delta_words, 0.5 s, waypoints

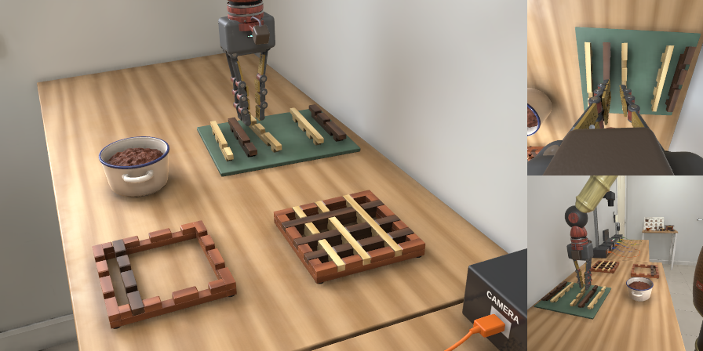R -44 450 1096, 0 100 -1, 93 0 37, 19. Base. Camera 524, -2 47 88, 100 5 0

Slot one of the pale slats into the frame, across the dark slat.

R right 11 down 10 away 29 tipaway 1 B500500500
